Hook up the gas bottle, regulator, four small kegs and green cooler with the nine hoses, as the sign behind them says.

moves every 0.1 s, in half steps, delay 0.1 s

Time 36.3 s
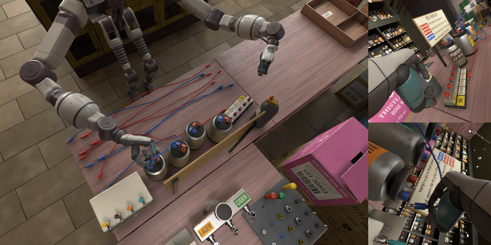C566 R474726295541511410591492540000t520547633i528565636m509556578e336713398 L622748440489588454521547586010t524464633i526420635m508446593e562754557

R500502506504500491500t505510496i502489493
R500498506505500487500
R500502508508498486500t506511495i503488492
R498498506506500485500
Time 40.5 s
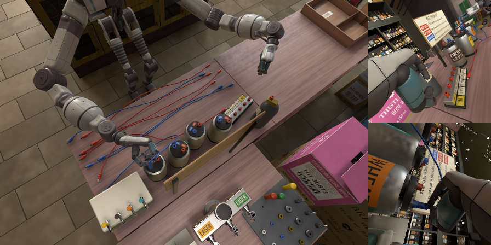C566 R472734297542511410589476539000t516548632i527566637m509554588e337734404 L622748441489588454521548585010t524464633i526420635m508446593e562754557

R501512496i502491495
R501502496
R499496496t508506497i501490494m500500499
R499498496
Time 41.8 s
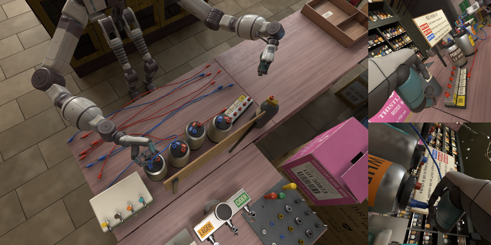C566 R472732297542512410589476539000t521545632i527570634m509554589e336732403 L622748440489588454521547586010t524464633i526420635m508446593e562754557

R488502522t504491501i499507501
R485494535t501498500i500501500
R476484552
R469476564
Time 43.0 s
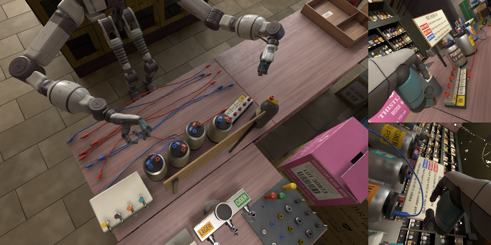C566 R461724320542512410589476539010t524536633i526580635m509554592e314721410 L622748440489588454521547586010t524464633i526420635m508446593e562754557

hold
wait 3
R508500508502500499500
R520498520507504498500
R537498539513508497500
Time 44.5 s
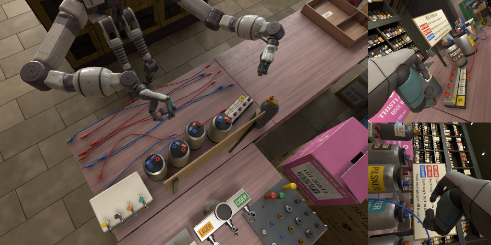C566 R492726352524545414591460504010t524536633i526580635m509554592e340716397 L622748440489588454521547586010t524464633i526420635m508446593e562754557

R577522578531518494500
R577524576531516494500
R577524576530516495500e616530493
R577526576530518495500e618528498
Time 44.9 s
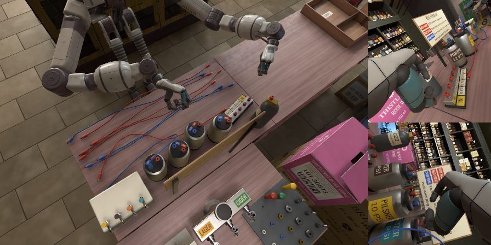C566 R508732369517563424589457484010t524536633i526580635m509554592e363722394 L622748440489588454521547586010t524464633i526420635m508446593e562754557

R577526576530518495500e619528504
R577526576530518495500e617530512
R577524576529518493500e617528518
R577524576529518493500e613530525
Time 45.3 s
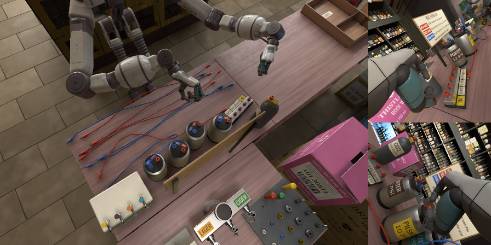C566 R522738383511576436584459466010t524536633i526580635m509554592e382727395 L622748440489588454521547586010t524464633i526420635m508446593e562754557

R575524576530516495500e612528531
R575522576530516495500e608526537
R575524576529518493500e607526542
R577524576529518493500e603526548
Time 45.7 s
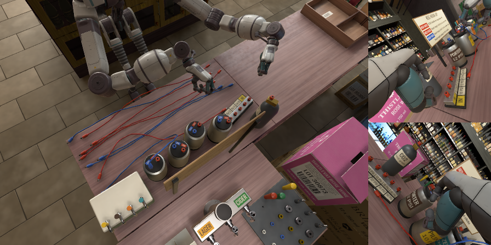C566 R538743400508588453577465447010t524536633i526580635m509554592e405732401 L622748440489588454521547586010t524464633i526420635m508446593e562754557

R577524576529516493500e597518548
R575524576530516495500e591508547
R574524573530516495500e588508550
R576524574529518493500e584516559
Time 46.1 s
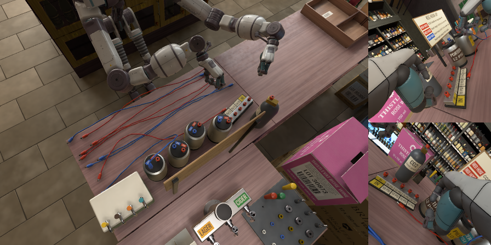C566 R554749416507596472568475431010t524536633i526580635m509554592e426736411 L622748440489588454521547586010t524464633i526420635m508446593e562754557

R575526576529518493500e580520564
R575524576529516493500e577520568
R574528573529516493500e568504557
R567534567526514494500e553474535
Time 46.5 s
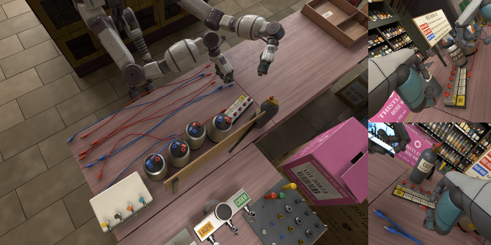C566 R570755433509599492558489419010t524536633i526580635m509554592e443740424 L622748440489588454521547586010t524464633i526420635m508446593e562754557

R556542556522512495500e538454512
R537558539516510496500e521460499
R523570523511506497500e506472493
R512574511e497476487
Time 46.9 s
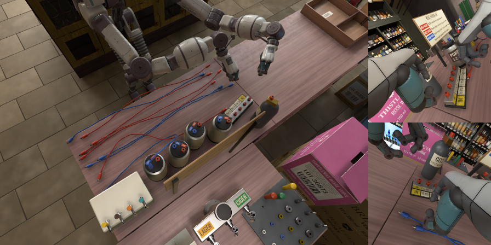C566 R581765444511599505550499413010t524536633i526580635m509554592e453733429 L622748440489588454521547586010t524464633i526420635m508446593e562754557

R503568503e492474481
R497554497e494480484
R497532497e494486490
R498516499e497494495
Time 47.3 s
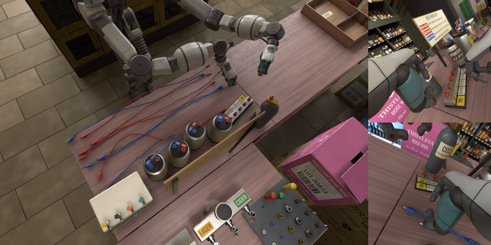C566 R582777445512599506549500413010t524536633i526580635m509554592e453728426 L622748440489588454521547586010t524464633i526420635m508446593e562754557

hold
hold
hold
R502506501e500494500
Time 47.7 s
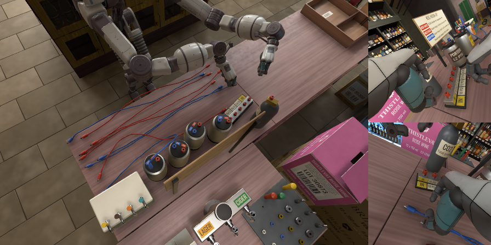C566 R582779445512599507550500413010t524536633i526580635m509554592e452727426 L622748440489588454521547586010t524464633i526420635m508446593e562754557

R503516503e501488498
R505530505e506486502
R506542508e509500506
R511548507e507512512
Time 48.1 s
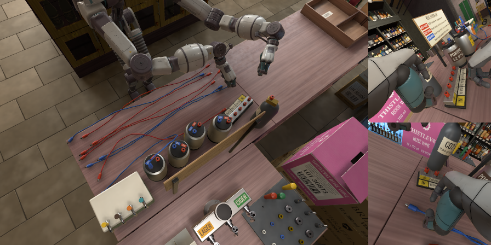C566 R583784446512599506550500413010t524536633i526580635m509554592e454725426 L622748440489588454521547586010t524464633i526420635m508446593e562754557

R511552507
R507546506
R503540505
R501528502
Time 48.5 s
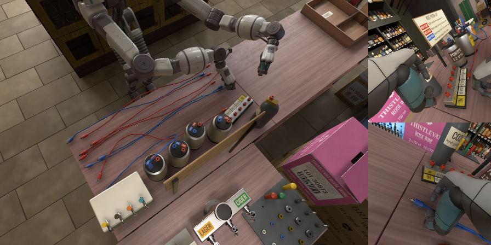C566 R584793447512599507549500413010t524536633i526580635m509554592e455729429 L622748440489588454521547586010t524464633i526420635m508446593e562754557

R500522500
R501514498
R500508500
R500504500
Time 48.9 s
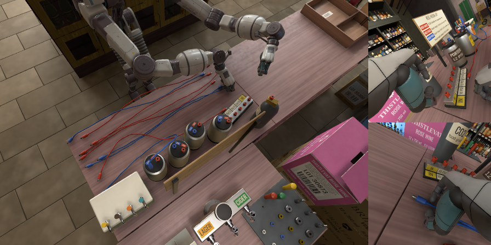C566 R585797447512599507549500413010t524536633i526580635m509554592e455732430 L622748440489588454521547586010t524464633i526420635m508446593e562754557

hold
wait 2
Rt500504500i500497500
Rt500506500i500496500
Ri500496500
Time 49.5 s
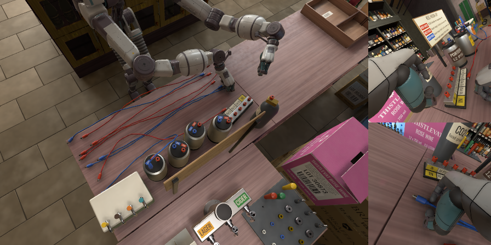C566 R585798447512599506549500413009t524537633i526579635m509554592e455732430 L622748440489588454521547586010t524464633i526420635m508446593e562754557

Ri501496500
Rt500502500i501496500
Rt500502500i501496500
Rt500503500i500496500
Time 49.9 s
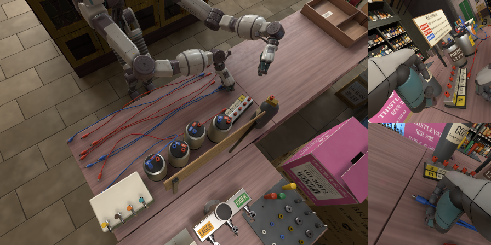C566 R585797447512599506549500413001t524542633i527574635m509554592e455732430 L622748440489588454521547586010t524464633i526420635m508446593e562754557

Rt500504500i500496500
Rt500504500i500496500
Rt500504500i500496501
Rt500504500i501495500
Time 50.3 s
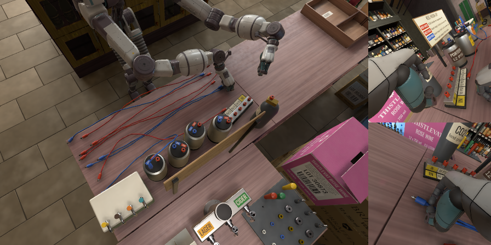C566 R585797447512599506549500413000t524546634i527569635m509554592e455732430 L622748440489588454521547586010t524464633i526420635m508446593e562754557

Rt500505499i501495499
Rt501505497i501496497
Rt501512493i502489493m500500497
Rt503519489i504483489m500499496
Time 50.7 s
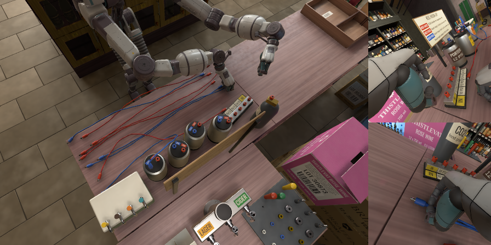C566 R585797447512599506549500413000t524547635i528567636m509554592e455732430 L622748440489588454521547586010t524464633i526420635m508446593e562754557

Rt503520488i504481488m500500496
R500498500t502518490i503484490m500500496
R500496500t502514492i503488493m500500496
R500488500t501509495i502492496m500500496
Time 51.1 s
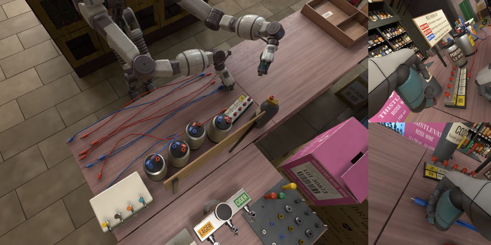C566 R585797447512599506549500413000t525549633i528565635m509554587e455732430 L622748440489588454521547586010t524464633i526420635m508446593e562754557

R500480500i502492496m500500496
R498466499502502501500m500500496e500480492
R495454497m500500496e498472485
R493444494t500510494i500491495m500501497e496470482
